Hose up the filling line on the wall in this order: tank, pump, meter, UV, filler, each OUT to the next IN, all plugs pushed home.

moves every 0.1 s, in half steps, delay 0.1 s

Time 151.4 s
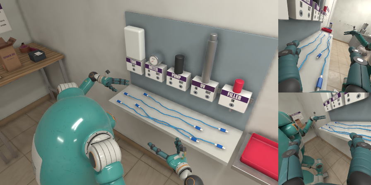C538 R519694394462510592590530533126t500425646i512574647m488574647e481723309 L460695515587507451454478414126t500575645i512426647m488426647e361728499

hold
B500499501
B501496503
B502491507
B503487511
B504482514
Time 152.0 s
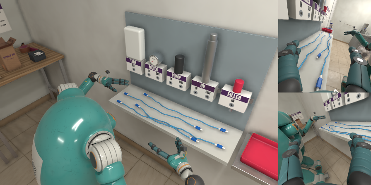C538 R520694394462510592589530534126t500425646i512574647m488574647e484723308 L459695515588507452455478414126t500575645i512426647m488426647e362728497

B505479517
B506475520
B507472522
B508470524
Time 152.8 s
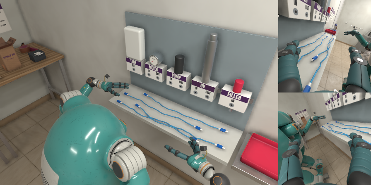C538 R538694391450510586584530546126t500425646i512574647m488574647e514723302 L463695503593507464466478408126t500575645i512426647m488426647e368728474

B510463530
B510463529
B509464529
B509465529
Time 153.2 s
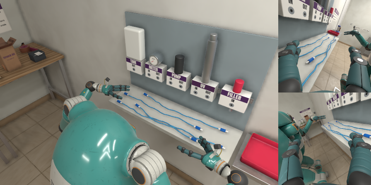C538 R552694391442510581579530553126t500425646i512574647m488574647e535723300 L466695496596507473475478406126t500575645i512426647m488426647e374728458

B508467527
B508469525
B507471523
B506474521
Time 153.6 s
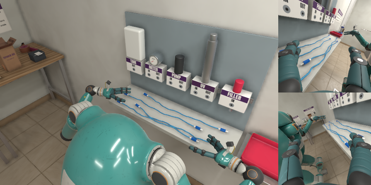C538 R564694392436510576575530560126t500425646i512574647m488574647e554723300 L470695489598507481483478404126t500575645i512426647m488426647e381728444

B505478518
B505482514
B504486511
B502490509
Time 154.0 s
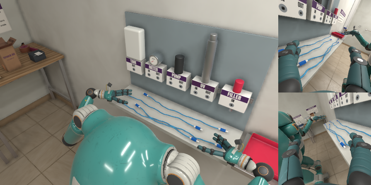C538 R572694393431510572571530564126t500425646i512574647m488574647e568723301 L472695485599507486488478403126t500575645i512426647m488426647e387728434

B501494505
hold
hold
hold
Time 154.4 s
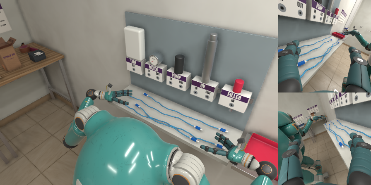C538 R574694393430510571570530565126t500425646i512574647m488574647e572723301 L473695484599507488490478403126t500575645i512426647m488426647e388728432

hold
hold
hold
hold
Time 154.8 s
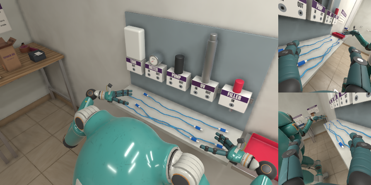C538 R574694394430510571570530565126t500425646i512574647m488574647e571723301 L473695484599507488490478403126t500575645i512426647m488426647e388728432

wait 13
R505500505498498498500t500501500i500499500m500499500 L500500508495500497500t500498500i500502500m500502500
R511502512495496495500t500510500i500490500m500490500 L500498518486500493500t500490500i500510500m500510500
R517504523490494490500t500512500i500488500m500488500 L501498533475498487500t500488500i500512500m500512500
R523506530487492484500t500511499i500489499m500489499 L499498545466498483500t500489500i500511500m500511500
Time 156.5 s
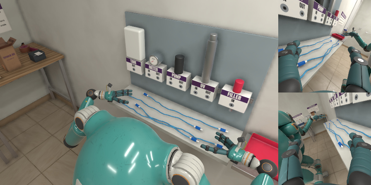C538 R575694395429512570570529565125t500428646i512570647m488570647e574722302 L473695486599504488489474404125t500571646i512430647m488430647e389728433

R526508536484492481500t500508499i500490499m500490499 L498496551455500481500t500492500i500511500m500511500
R526510539481492477500t500506500i500489500m500489500 L498494551447502480500t500494500i500511500m500511500
R526510536481492475500t500506500i500488500m500488500 L497494546445502483500t500495500i500511500m500511500
R523508532483492477500t500506500i500488499m500488499 L498496541444502485500t500494500i500511500m500511500
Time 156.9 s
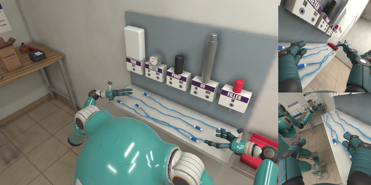C538 R580696402428530563570528566097t500441645i512555646m488555646e587714309 L473693496598486489483446417097t500559646i512445647m488445647e394730437

R518508529483492477500t500507500i500488494m500488494 L499496535442504487500t500493499i500511495m500511495
R518508527483494475500t500508500i500487489m500487489 L500496529443504489500t500492500i500511491m500511491
R517510525485494475500t500509500i500487486m500487486 L499496525442504494500t500492500i500513485m500513485
R515510521487494476500t500509496i500489490m500489490 L500498520442504494500t500491496i500511488m500511488
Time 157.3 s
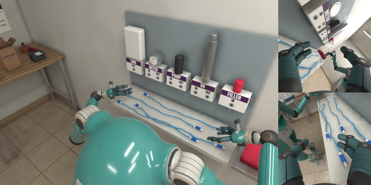C538 R585699409432551553570524567073t500449646i512539641m488539641e598704317 L472692504596473496474418448074t500551646i512460642m488460642e395730438

R512508520487494476500t500509492i500490495m500490495 L502498518442504494500t500491493i500511493m500511493
R512508518487496476500t500509488i500491498m500491498 L503500516442504496500t500491489i500510497m500510497
R510508518487496476500t500512487i500494499m500494499 L503500514442504496500t500488487i500506499m500506499
R508508519489494476500t500510491i500495499m500495499 L504500509440504496500t500490491i500505500m500505500
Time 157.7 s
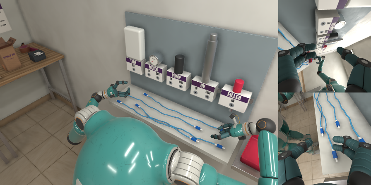C538 R588701413441568544571518568047t500462638i512525631m488525631e604697324 L473691509595469505470405490048t500539639i512474631m488474631e392728438

R508508517489494476500t500508496i500497500m500497500 L504502509440502498500t500492495i500504500m500504500
R507508515489496476500t500506499 L506502507442500498500t500494498i500503500m500503500
R507508513489496478500t500505500 L506502507442498496500t500495500
R507508513491494477500t500505500 L507502505440496496500t500496500
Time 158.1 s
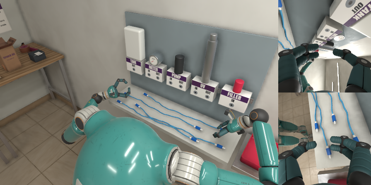C538 R590703417453581536571511569031t500473629i512521631m488521631e607690330 L474692511594472517467411532031t500528629i512479631m488479631e385724436

R507508513491494477500t500506499i500498499m500498499 L507504505440496498500t500495499i500501499m500501499
R505508513491496477500t500501500i500499500m500499500 L507506503442494498500t500497500i500500501m500500501
R505508513491496477500t500502499i500497499m500497499 L507506503442490498500t500498499i500502499m500502499
R504508511491494477500t500500501i500501500m500501500 L509506502442488498500t500496499i500504499m500504499
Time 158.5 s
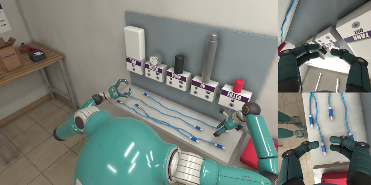C538 R592705419467590528570503571024t500479629i512520630m488520630e610686336 L475693513593481531464435567025t500522629i512480630m488480630e375715436

R504508511491494477500e507476523 L511506502442486498500t500500501i500499500m500499500
R504508511494496479500e508468519 L511508502444484497500i500498501m500498501
R506508511494496479500e506476519 L513508503444482497500
R504510511494494481500e505486524 L513510503446478497500
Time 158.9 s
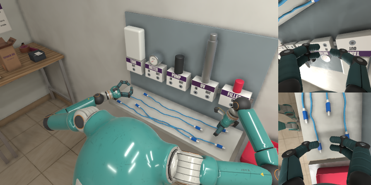C538 R593707422482596521567496574025t500479630i512520630m488520630e611681341 L477695513589496546455470584024t500521629i512480630m488480630e365696442

R504508511494494481500e504480522 L513510503447474499500
R506510509494496481500e504474520 L513512503447474499500
R506508509494496483500e502480520 L515510503449472498500e523428552
R504510509494496483500 L515514503451468500500e534440554
